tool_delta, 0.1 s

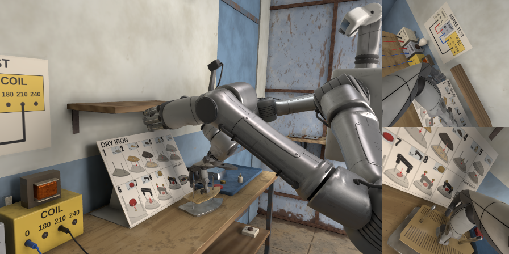R 40 393 1064, -1 100 2, -66 -2 75, 13, tips 16 30 122, 18 71 124, 7 49 67, -11 47 60. L -58 57 774, -22 8 97, 92 -31 23, 104, tips 9 10 133, 25 -112 135, 6 -113 135, -11 -113 131. Base. Camera 448, 0 13 99, 100 -3 0

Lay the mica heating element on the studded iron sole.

R500499528500500500487t501513495i502487494m500500500r500499500 L500500500500500500500 B500500500
